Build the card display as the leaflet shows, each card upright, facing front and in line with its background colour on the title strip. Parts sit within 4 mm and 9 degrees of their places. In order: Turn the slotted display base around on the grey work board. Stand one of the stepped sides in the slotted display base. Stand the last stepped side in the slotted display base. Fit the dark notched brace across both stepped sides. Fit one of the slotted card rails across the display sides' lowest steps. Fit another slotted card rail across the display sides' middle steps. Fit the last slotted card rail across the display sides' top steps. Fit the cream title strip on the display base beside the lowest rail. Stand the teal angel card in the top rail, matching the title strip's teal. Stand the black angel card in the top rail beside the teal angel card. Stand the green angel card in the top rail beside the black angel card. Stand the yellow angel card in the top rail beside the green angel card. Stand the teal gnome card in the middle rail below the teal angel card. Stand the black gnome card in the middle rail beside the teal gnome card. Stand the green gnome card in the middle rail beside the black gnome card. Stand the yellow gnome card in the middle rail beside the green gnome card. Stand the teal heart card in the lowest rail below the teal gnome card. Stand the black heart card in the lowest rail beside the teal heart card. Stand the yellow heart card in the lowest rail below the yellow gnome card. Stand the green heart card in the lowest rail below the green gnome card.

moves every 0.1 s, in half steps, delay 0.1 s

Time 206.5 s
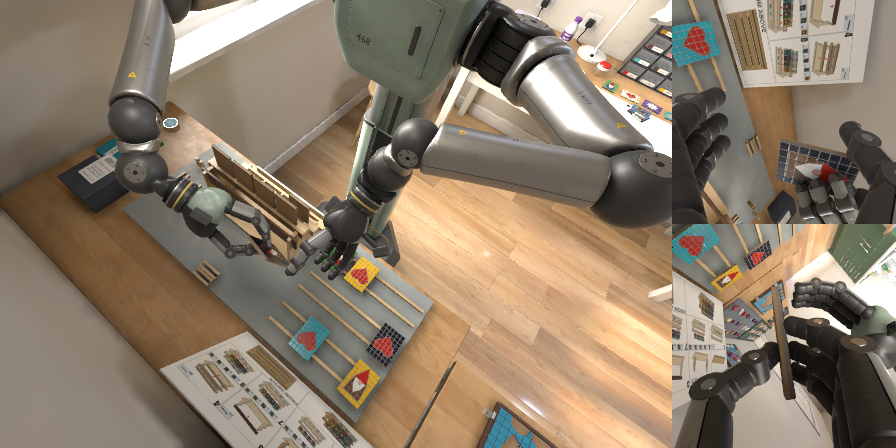C560 R479642322582547468555450567001t500490644i523508646m500508646r477508646e429588423 L507648312449569449443428461095t500558645i523445647m500444647r477444647e606575315

R463492596475494525500 L557574527527490479500
R473492596475494525500 L553578530527490479500
R483492597475496525500 L548580534527490479500
R493492598475496527500 L540578539527490479500
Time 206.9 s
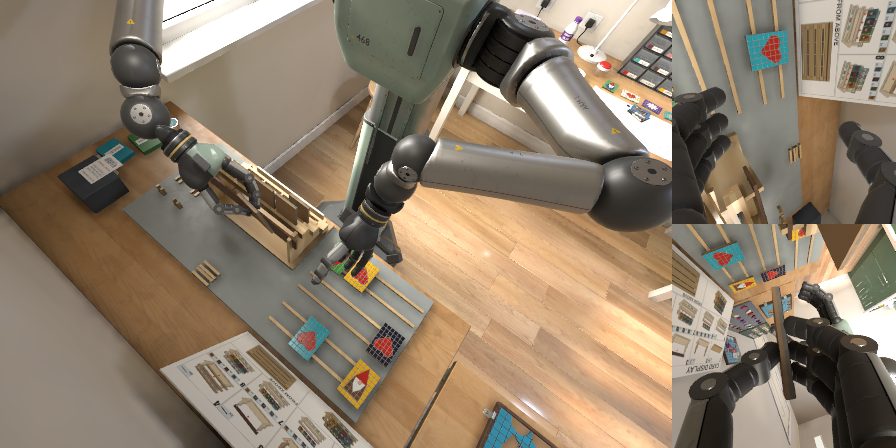C560 R471641343573555460560475576001t500490644i523508646m500508646r477508646e418580446 L519666318464585461436447444095t500557645i523445647m500444647r477444647e608578315

R501492599475494527500 L535578544527490479500
R511494598475494525500 L527578549527490479500
R519496597475496525500e500496603 L522578555527492479500e450532496
R526510592477496524500 L515578560526492481500e446532500
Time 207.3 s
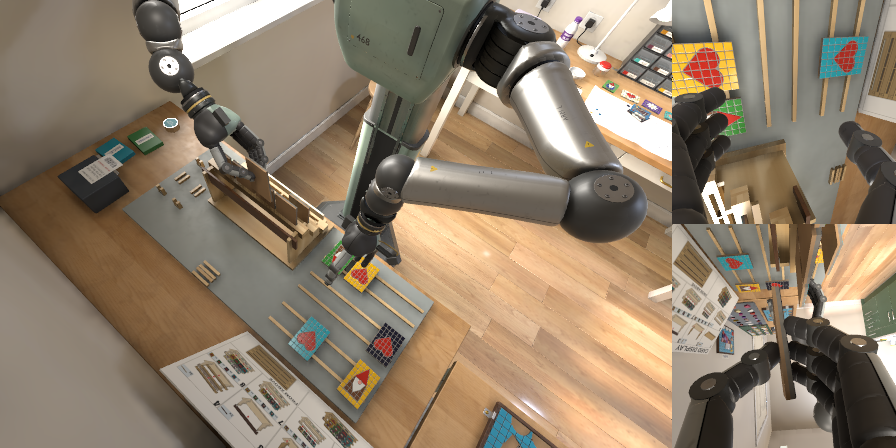C560 R472640364562561450560504580001t500490644i523508646m500508646r477508646e414577471 L526684328481595477434470431095t500557645i523445647m500444647r477444647e602585314

R529530580480496520500e507522579 L509574561524490481500
R525558563486496517500e504524551 L503570559524492483500
R521578545488498513500 L498562556522494484500
R518594532493498507500 L499548542516494488500
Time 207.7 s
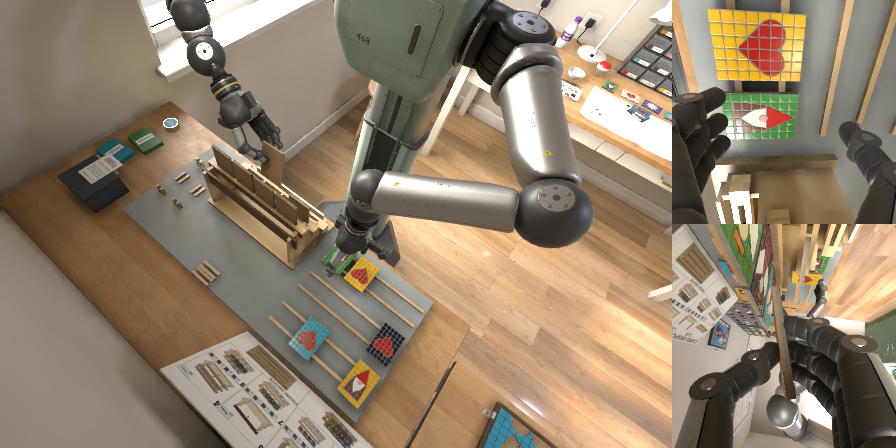C560 R477649379554562443556523579001t500490644i523508646m500508646r477508646e416580489 L528700342495600494436493423095t500557645i523445647m500444647r477444647e590592314

R515596526495498506500t500524486 L499528528509496493500
R514586518495498506500 L500512514504498496500
R511570511496500504500 L503502506
R507548505
